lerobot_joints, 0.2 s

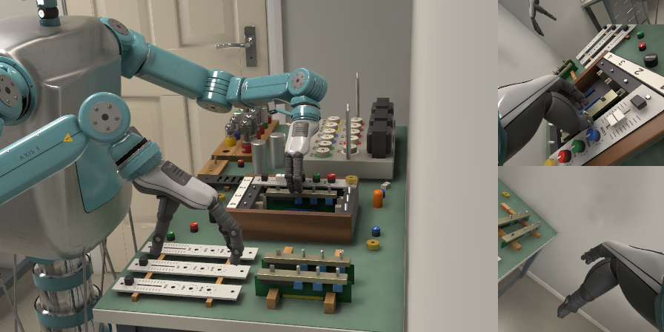R joints 27 73 -7 126 62 -81 37, 450 -371 205, 0 0 -100, 100 0 0, 96, tips 15 -12 123, 21 106 124, 4 106 125. L joints 56 36 -44 85 86 -82 -57, 506 170 82, 1 -2 -100, -1 100 -2, 24, tips 16 -27 123, 24 -66 126, 7 -66 125. Torso joints 306. Base. Camera 733 -1155 643, -23 91 -36, 97 22 -6
{"right_j1.pos": 26.9, "right_j2.pos": 72.8, "right_j3.pos": -6.9, "right_j4.pos": 125.8, "right_j5.pos": 61.7, "right_j6.pos": -80.6, "right_j7.pos": 36.5, "right_grip.pos": 100, "right_thumb_x.pos": 15.0, "right_thumb_y.pos": -12.0, "right_thumb_z.pos": 123.1, "right_index_x.pos": 21.2, "right_index_y.pos": 105.6, "right_index_z.pos": 124.3, "right_middle_x.pos": 4.0, "right_middle_y.pos": 106.3, "right_middle_z.pos": 125.3, "left_j1.pos": 55.6, "left_j2.pos": 35.6, "left_j3.pos": -43.5, "left_j4.pos": 84.7, "left_j5.pos": 86.5, "left_j6.pos": -81.6, "left_j7.pos": -57.3, "left_grip.pos": 25, "left_thumb_x.pos": 15.8, "left_thumb_y.pos": -26.8, "left_thumb_z.pos": 123.4, "left_index_x.pos": 24.3, "left_index_y.pos": -65.7, "left_index_z.pos": 125.7, "left_middle_x.pos": 7.1, "left_middle_y.pos": -66.0, "left_middle_z.pos": 125.5, "t1.pos": 305.6, "forward.pos": 0.0, "left.pos": 0.0, "turn_left.pos": 0.0}

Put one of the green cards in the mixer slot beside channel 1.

{"right_j1.pos": 27.0, "right_j2.pos": 72.7, "right_j3.pos": -7.0, "right_j4.pos": 125.8, "right_j5.pos": 61.7, "right_j6.pos": -80.6, "right_j7.pos": 36.6, "right_grip.pos": 100, "right_thumb_x.pos": 15.0, "right_thumb_y.pos": -12.0, "right_thumb_z.pos": 123.1, "right_index_x.pos": 23.3, "right_index_y.pos": 105.6, "right_index_z.pos": 124.3, "right_middle_x.pos": 6.0, "right_middle_y.pos": 106.3, "right_middle_z.pos": 125.3, "left_j1.pos": 55.6, "left_j2.pos": 35.7, "left_j3.pos": -43.5, "left_j4.pos": 84.7, "left_j5.pos": 86.5, "left_j6.pos": -81.6, "left_j7.pos": -57.4, "left_grip.pos": 29, "left_thumb_x.pos": 16.2, "left_thumb_y.pos": -23.6, "left_thumb_z.pos": 123.9, "left_index_x.pos": 24.3, "left_index_y.pos": -65.8, "left_index_z.pos": 125.7, "left_middle_x.pos": 7.0, "left_middle_y.pos": -66.1, "left_middle_z.pos": 125.4, "t1.pos": 305.6, "forward.pos": 0.0, "left.pos": 0.2, "turn_left.pos": 0.0}
